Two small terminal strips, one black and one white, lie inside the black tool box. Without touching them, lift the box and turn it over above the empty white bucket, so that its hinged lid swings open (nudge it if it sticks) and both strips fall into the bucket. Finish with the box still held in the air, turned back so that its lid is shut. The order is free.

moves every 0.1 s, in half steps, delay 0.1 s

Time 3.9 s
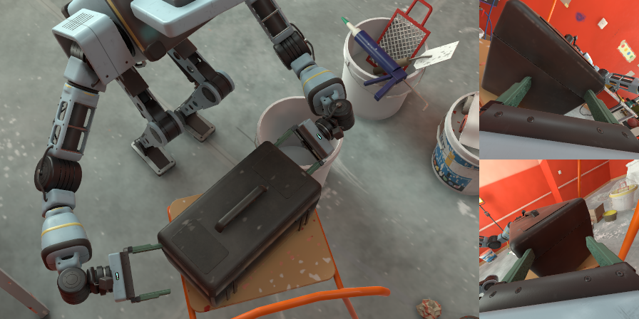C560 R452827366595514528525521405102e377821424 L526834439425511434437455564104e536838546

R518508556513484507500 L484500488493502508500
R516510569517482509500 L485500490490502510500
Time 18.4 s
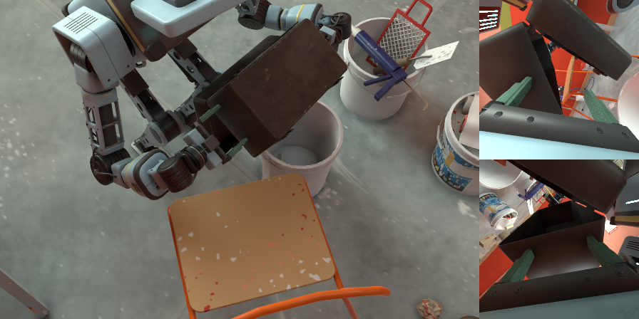C560 R491810459563510577436450559104e403850448 L547846537443491419497600491102e506858606

hold
hold
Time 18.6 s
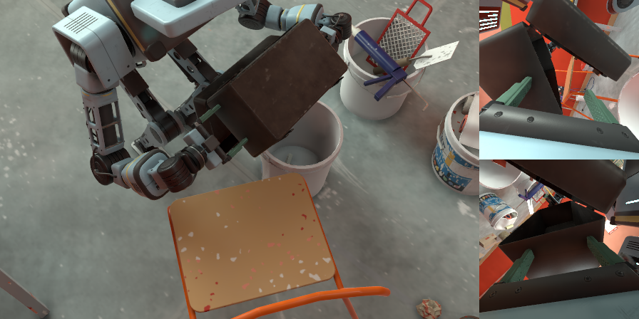C560 R491810459563510577436450559104e403850448 L547846537443491419497600491102e506858606

hold
hold
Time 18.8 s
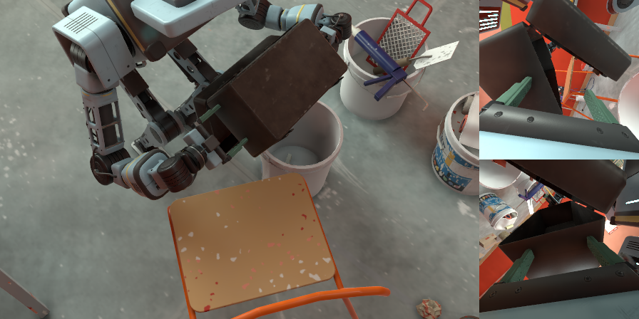C560 R491810459563511577436450559104e403850448 L547846537443491419497600491102e506858606

R518498529503500501500 L478494473519502496500
R523498524505500504500 L476490474524504502500
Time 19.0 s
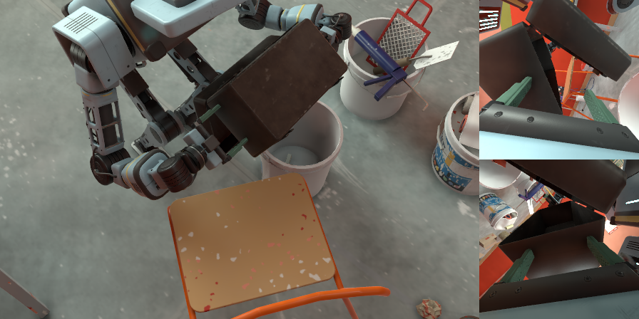C560 R491810459563511577436450559104e403850448 L547846537443491419496600491102e506858606

R525498520507500505500 L475486475533506509500e505496509
R528498517509500509500 L473484476538508515500
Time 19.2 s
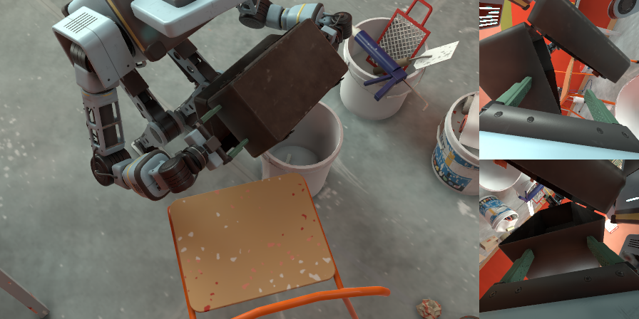C560 R492810458562511578438446557104e404849447 L547845537441492420489599498102e507857607

R529498516510500510500 L472482474540508519500
R529496516510500510500 L472482474539508520500
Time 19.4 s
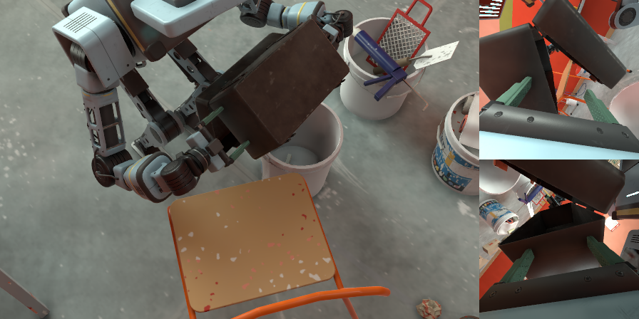C560 R493810457561512578440442555104e405849446 L546844537440494420482598506102e508857608

R529496516509500509500 L470478475539510520500
R529496516509498509500 L470478475539512520500e527480531
